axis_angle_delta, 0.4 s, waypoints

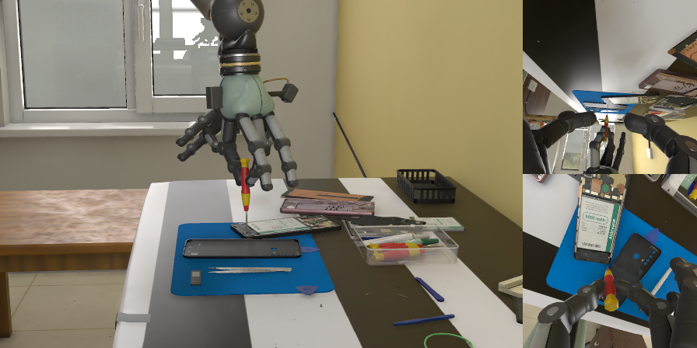R 348 36 799, 5 -10 -99, 56 -82 11, 5, tips 0 -13 144, 23 78 145, 0 10 146, -23 78 145. L 347 263 786, 0 -71 -70, 100 0 0, 29, tips 0 25 129, 23 -102 129, 0 -22 131, -23 -103 129. Base. Camera 307 -1061 1051, 6 97 -22, 100 -6 0

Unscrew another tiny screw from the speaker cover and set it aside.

right position: -0.1 -0.3 -0.3; rotation: 0.00 0.01 1.00 53.5; gripper: 0.0; thumb: 0.0 1.8 -0.9; index: 0.0 0.0 -0.1; middle: 0.0 -3.0 -1.8; ring: 0.0 0.0 0.0
left position: 0.0 0.0 0.0; rotation: 0.89 0.34 -0.31 0.1; gripper: 2.9; thumb: 0.0 0.1 0.0; index: 0.0 0.0 0.0; middle: 0.0 0.0 0.0; ring: 0.0 0.1 0.1
